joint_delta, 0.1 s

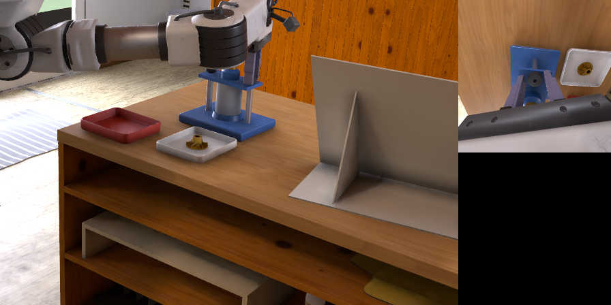R joints 36 96 -81 91 96 -99 -80, 776 94 131, -1 0 -100, -69 -72 0, 35. Torso joints 584. Base. Camera -37 -1320 608, 44 81 -38, 89 -45 7

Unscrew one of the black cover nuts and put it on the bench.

R503513490501512512799500 B500500500
